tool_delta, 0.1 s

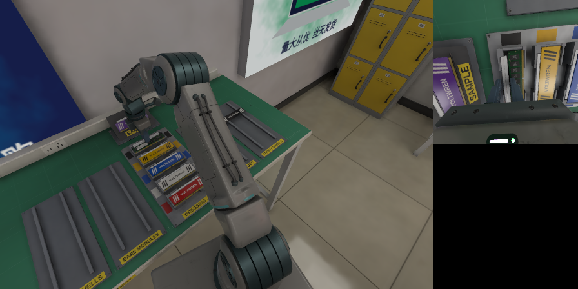R -293 645 597, 1 100 0, 64 0 -77, 20. Base. Camera 674, 0 76 65, 100 0 0

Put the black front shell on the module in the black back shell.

R500500493500500500508
